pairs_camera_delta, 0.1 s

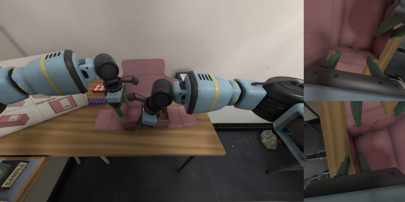R -54 104 462, -41 63 66, -2 -73 68, 30. L -140 31 487, 5 69 72, 5 72 -69, 78. Base. Head -1 46. Camera 456, 0 -70 -72

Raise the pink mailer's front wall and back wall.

R: position x=+2 y=-2 z=-2 rotation rx=+0.0 ry=+0.2 rz=+0.1 | L: position x=+0 y=+7 z=+6 rotation rx=-0.6 ry=+0.0 rz=+0.3 grip=+1 | head pan=-0.1 tilt=+0.0
